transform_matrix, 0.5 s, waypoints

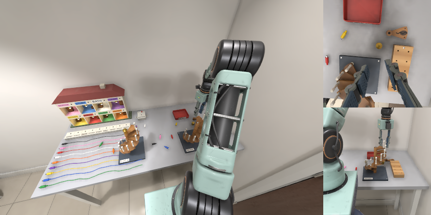R 498 -262 178, -1 0 -100, 35 -93 -1, 39. Base. Camera 2 118 729, 73 -15 -67, -21 -98 0
matrix: 0.935 0.355 -0.007 0.498 0.355 -0.935 0.003 -0.262 -0.005 -0.005 -1.000 0.178; gripper: 0.039
base: 0.000 0.000 0.000

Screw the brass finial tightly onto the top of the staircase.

matrix: 0.595 0.804 -0.004 0.527 0.804 -0.595 0.004 -0.266 0.001 -0.006 -1.000 0.065
